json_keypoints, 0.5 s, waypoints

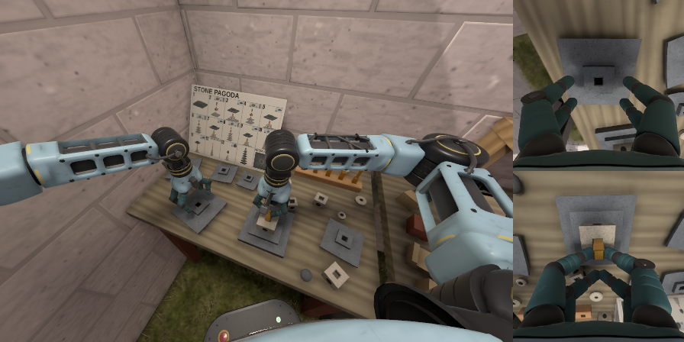R 381 -123 805, 2 3 -100, 58 82 3, 8, tips 19 -12 130, 19 12 130, -19 7 129, -19 -4 128. L 489 105 777, 0 0 -100, 67 -75 0, 66, tips 19 41 131, 19 -41 132, -19 -41 132, -19 41 131. Base. Camera 131 -19 1253, 66 -16 -73, -23 -97 0
{"right": {"points": [378.9, -126.5, 924.5, 372.9, -134.8, 804.1, 389.1, -112.0, 804.9], "thumb": [18.6, -11.7, 130.1], "index": [18.6, 12.5, 130.5], "middle": [-18.6, 6.7, 128.5], "ring": [-18.6, -4.0, 128.5]}, "left": {"points": [488.6, 105.4, 897.2, 517.3, 73.6, 777.2, 460.2, 137.4, 777.2], "thumb": [18.6, 40.9, 131.3], "index": [18.6, -40.9, 131.6], "middle": [-18.6, -40.9, 131.5], "ring": [-18.6, 41.0, 131.2]}, "base": [0.0, 0.0, 0.000]}

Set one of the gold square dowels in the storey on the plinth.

{"right": {"points": [379.6, -127.6, 923.9, 372.2, -137.9, 803.5, 391.2, -111.2, 804.5], "thumb": [18.6, -15.1, 130.2], "index": [18.6, 15.9, 130.6], "middle": [-18.6, 10.2, 128.7], "ring": [-18.6, -7.4, 128.6]}, "left": {"points": [488.7, 105.5, 897.2, 517.5, 73.6, 777.2, 460.1, 137.7, 777.2], "thumb": [18.6, 41.1, 131.3], "index": [18.6, -41.3, 131.5], "middle": [-18.6, -41.3, 131.5], "ring": [-18.6, 41.1, 131.5]}, "base": [-0.1, 0.2, 0.000]}
